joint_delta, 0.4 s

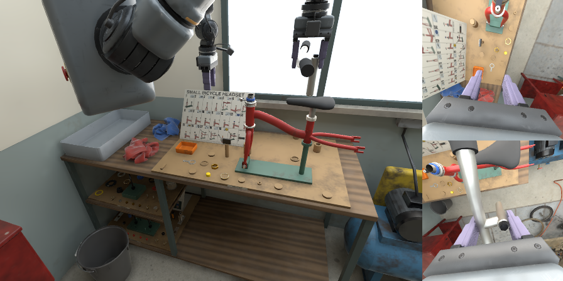R joints 138 30 -131 96 -73 38 -73, 514 -240 539, 0 0 -100, 64 -77 1, 61. L joints 119 30 -113 123 -70 17 -49, 389 123 417, 0 0 -100, -77 -64 0, 47. Torso joints 522. Base. Camera -79 -694 698, 42 75 -50, 85 -52 -6

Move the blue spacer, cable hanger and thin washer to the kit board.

R502500500498499502498490 L483358506291497558441497 B500500500
